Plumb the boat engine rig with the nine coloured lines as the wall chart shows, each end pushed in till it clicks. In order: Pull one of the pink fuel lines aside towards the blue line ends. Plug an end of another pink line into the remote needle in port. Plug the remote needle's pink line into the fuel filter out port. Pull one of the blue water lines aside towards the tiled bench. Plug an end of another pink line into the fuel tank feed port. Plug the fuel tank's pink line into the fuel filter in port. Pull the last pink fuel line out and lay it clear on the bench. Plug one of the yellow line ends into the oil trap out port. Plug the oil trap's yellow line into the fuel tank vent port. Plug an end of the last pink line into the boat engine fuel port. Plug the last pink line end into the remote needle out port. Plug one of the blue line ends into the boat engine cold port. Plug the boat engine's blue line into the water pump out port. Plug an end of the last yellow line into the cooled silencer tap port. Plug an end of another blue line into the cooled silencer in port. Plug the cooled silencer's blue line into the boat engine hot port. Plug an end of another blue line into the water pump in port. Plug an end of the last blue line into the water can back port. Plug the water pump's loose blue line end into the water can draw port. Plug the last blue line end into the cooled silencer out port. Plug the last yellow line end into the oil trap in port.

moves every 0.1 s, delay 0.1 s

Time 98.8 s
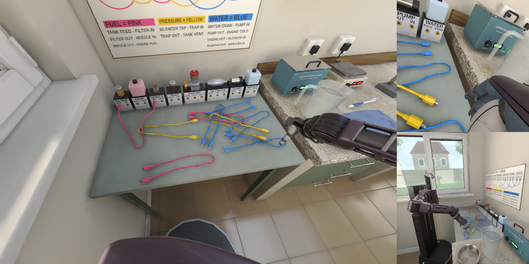C552 R584611338479597512551501586061t512490603i513588604m505538573r491536574l481538578e612547256 E514552

Rm500499495l500501492
Rr500501496l501501496
R490500498500498500500t501507500i500493500
R467502494501494501500t501512497i500488494l500500498
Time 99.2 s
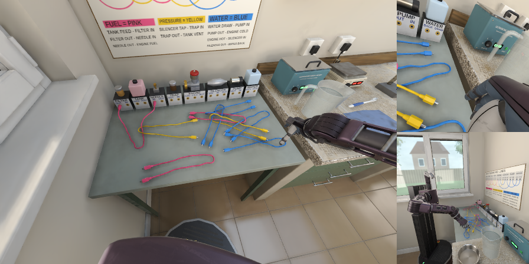C552 R584611338479597512550501586059t512490603i513588604m505536562r492534557l482533551e612547256 E514552

R445504490501489501500t500515490i499487490
R435505487501487502500t500513488i500489488
R433505487501486502500t500511490i500490492e490506522
R434504487501486503500t501511495i501490496e488505525
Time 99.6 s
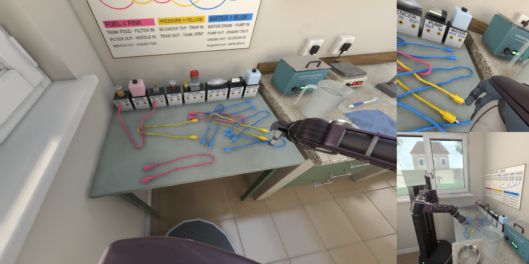C552 R567613335476597510540500592034t513507595i513571595m505536562r492534556l482533550e610548260 E514552

R435504488501486503500t501509498i501491499e484504529
R434503488500486503500t501511500i501488500e481507530
R434501488500486503500i501490500e477509532
R434500487500486503500i500495500e475509532
